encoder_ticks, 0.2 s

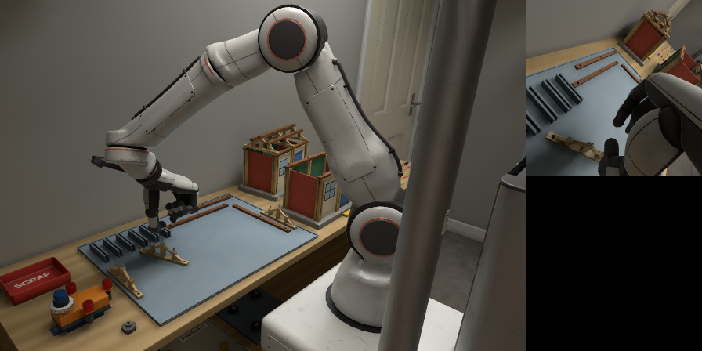R joints -26 25 105 -64 77 101, 590 103 104, 0 -2 -100, 28 -96 2, 11, tips 25 44 154, 25 90 157, 9 61 105, -14 57 94, -30 56 85. Torso joints 580. Base. Camera -208 623 616, 63 -69 -36, -73 -68 4
1754,2330,3242,1324,2923,3197,11,25,44,154,25,90,157,9,61,105,-14,57,94,-30,56,85,580,0,0,2048

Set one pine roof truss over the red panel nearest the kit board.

1746,2362,3229,1339,2892,3227,11,25,44,154,24,90,157,9,61,105,-14,57,93,-30,56,84,580,0,0,2048
